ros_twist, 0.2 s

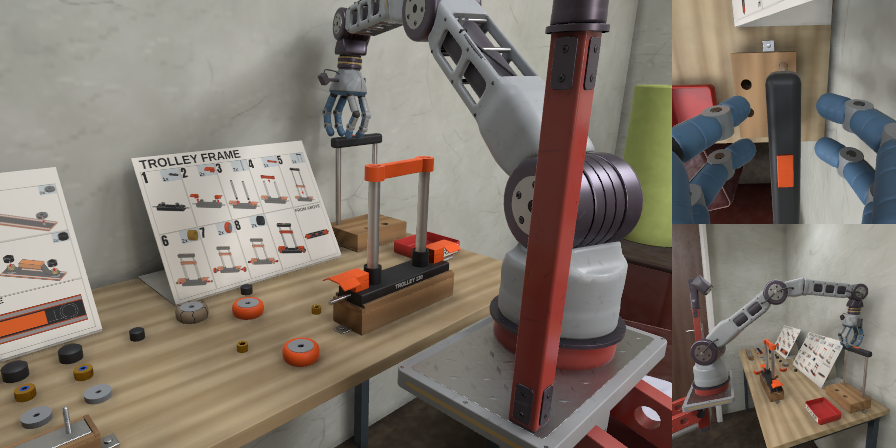R 976 -210 284, 1 8 -100, 100 0 1, 46, tips 18 -31 146, 18 31 146, -18 32 146, -18 -31 147. Base. Camera 14 660 426, 72 -63 -28, -66 -75 0

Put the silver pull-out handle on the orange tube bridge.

twist: {linear: {x: 0.004, y: -0.003, z: -0.079}, angular: {x: 0.00, y: 0.00, z: 0.00}}
gripper: {position: 0.039}
thumb: {thumb_x: 0.000, thumb_y: 0.005, thumb_z: 0.000}
index: {index_x: 0.000, index_y: 0.000, index_z: 0.000}
middle: {middle_x: 0.000, middle_y: 0.000, middle_z: 0.000}
ring: {ring_x: 0.000, ring_y: 0.007, ring_z: 0.000}
cmd_vel: {linear: {x: 0.000, y: 0.000}, angular: {z: 0.00}}
